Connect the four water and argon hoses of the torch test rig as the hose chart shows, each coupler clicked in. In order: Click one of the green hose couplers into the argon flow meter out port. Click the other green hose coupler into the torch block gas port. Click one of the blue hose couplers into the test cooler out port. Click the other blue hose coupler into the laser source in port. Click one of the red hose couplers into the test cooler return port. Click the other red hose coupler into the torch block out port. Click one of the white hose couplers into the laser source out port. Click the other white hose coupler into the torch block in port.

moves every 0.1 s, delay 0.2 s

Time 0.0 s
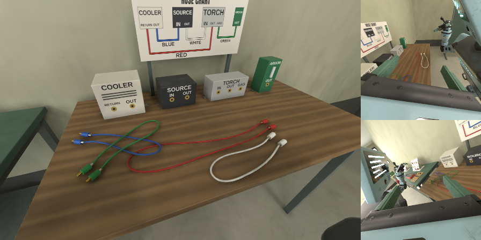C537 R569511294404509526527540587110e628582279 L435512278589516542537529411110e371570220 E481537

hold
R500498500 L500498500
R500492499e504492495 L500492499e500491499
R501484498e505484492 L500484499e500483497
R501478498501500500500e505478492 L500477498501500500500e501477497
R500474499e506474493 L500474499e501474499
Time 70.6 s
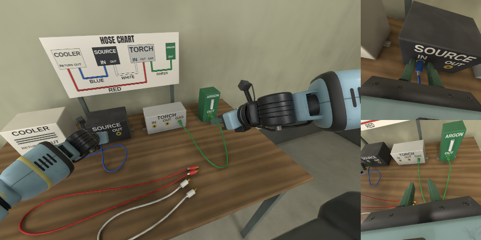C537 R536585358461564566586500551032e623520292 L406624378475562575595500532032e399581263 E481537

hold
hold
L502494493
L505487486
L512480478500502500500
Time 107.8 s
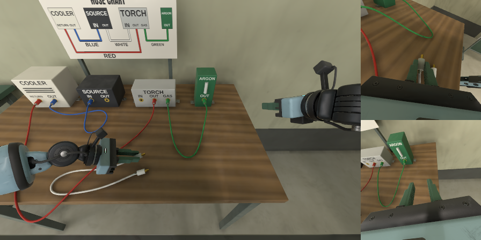C546 R575581341484564575598500521032e637517252 L462621322579554528534500406016e366567256 E500546

L472492531499482502500
L471497531498481502500
L470499532498481503500
L470499531498481503500
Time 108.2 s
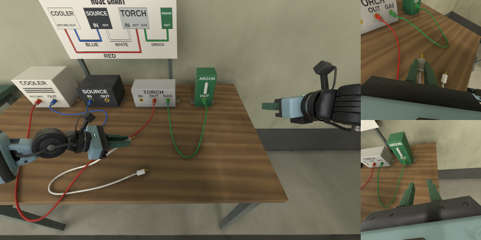C546 R575581341484564575598500521032e637517252 L451614334569557545555500417016e364560255 E500546

L470499531498481502500
L470499531498481502500e502500505
L469500531498481502500e504500508
L470500531498481502500
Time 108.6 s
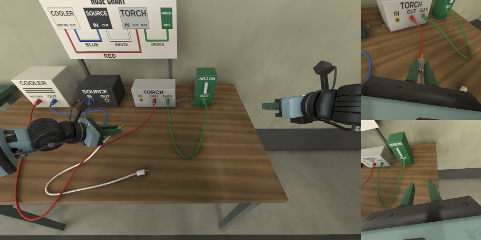C546 R575581341484564575598500521032e637517252 L438614348551561561577500436016e364559255 E500546

L470500531497481501500
L469501530497481501500
L469500530497481501500
L468500531497481501500
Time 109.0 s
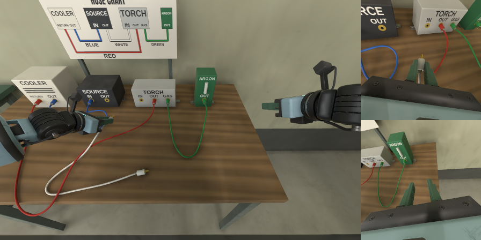C546 R575581341484564575598500521032e637517252 L424614361531564570592499460016e366560259 E500546

L469502532497481501500
L470505533498482502500e515503522
L476511536498485501500
L483516537497489501500
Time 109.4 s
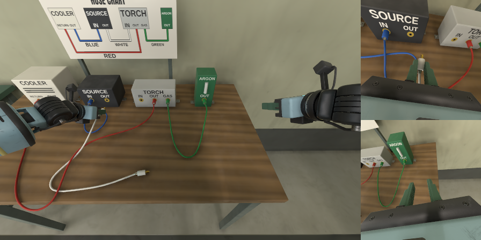C546 R575581341484564575598500521032e637517252 L411614375510568573599499487016e370563266 E500546

L492517528
L498513518
L500508508500500500500
L500503502
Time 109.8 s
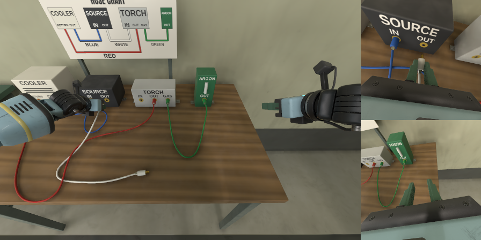C546 R575581341484564575598500521032e636517251 L404620388500570571600500501016e379565276 E500546

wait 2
L501500500
hold
L502500500
hold
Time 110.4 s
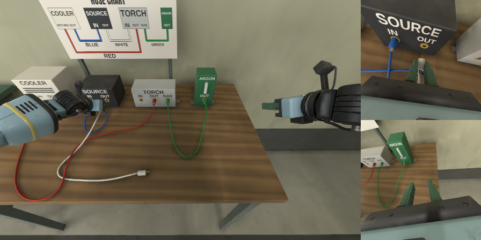C546 R575581341484564575598500521032e637517252 L404622389500570571600500501016e381566278 E500546

hold
hold
L500500508
L499499515
